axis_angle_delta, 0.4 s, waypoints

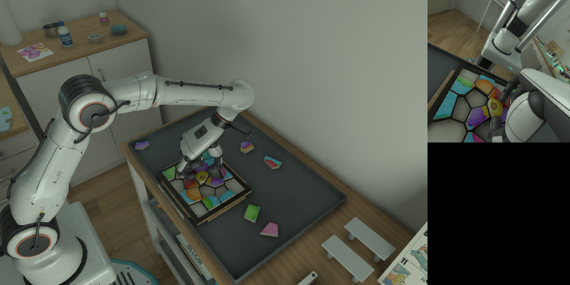R 541 -24 30, 0 0 -100, -97 24 0, 22, tips 24 37 154, 24 97 156, 9 64 89, -14 61 80, -31 60 72. Base. Camera 194 -623 807, 41 61 -68, 82 -58 -3

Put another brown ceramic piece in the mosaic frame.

position: 0.0 -0.1 -0.5; gripper: 0.7; thumb: 0.0 0.3 0.0; index: 0.1 -0.3 -0.1; middle: 0.0 0.0 0.0; ring: 0.0 0.0 0.0; little: 0.1 0.0 0.0
base: 0.0 0.0 0.0
